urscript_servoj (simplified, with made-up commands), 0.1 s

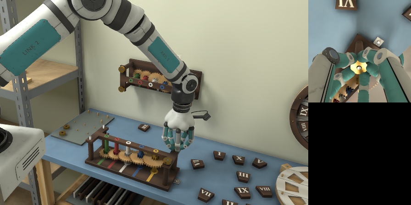R joints 52 44 91 0 46 165, 426 -461 123, 0 1 -100, -80 59 0, 20, tips 0 -19 146, 14 -12 146, 14 10 145, -2 18 145, -19 0 145. Torso joints 778. Base. Camera -421 -463 688, 90 10 -43, 14 -99 6
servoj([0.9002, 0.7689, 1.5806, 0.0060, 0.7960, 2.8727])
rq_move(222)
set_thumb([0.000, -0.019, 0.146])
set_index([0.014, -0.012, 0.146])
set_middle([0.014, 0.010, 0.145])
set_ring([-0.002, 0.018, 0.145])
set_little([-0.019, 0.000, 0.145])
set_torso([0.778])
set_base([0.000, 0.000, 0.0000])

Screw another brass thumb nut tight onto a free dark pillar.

servoj([0.9008, 0.7713, 1.5772, 0.0058, 0.7987, 2.8200])
rq_move(247)
set_thumb([0.001, -0.003, 0.137])
set_index([-0.004, 0.011, 0.131])
set_middle([-0.011, 0.000, 0.131])
set_ring([-0.004, -0.011, 0.130])
set_little([0.008, -0.014, 0.131])
set_base([0.000, 0.000, 0.0004])
